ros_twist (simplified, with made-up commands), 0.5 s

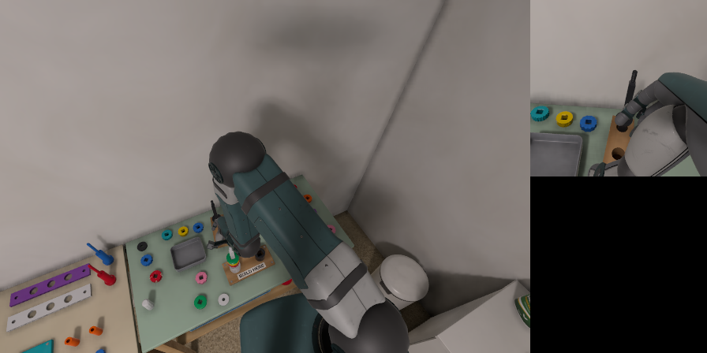R 447 296 212, 2 54 -84, 100 -4 0, 35, tips 15 12 124, 15 81 125, 7 43 74. Base. Camera 15 164 1071, 62 -8 -78, -12 -99 0

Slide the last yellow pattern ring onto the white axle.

twist: {linear: {x: 0.142, y: 0.144, z: -0.154}, angular: {x: 0.00, y: 0.00, z: 0.07}}
gripper: {position: 0.035}
thumb: {thumb_x: 0.000, thumb_y: 0.000, thumb_z: 0.000}
index: {index_x: 0.000, index_y: 0.000, index_z: 0.000}
middle: {middle_x: 0.000, middle_y: 0.000, middle_z: 0.000}
cmd_vel: {linear: {x: 0.000, y: 0.000}, angular: {z: 0.000}}
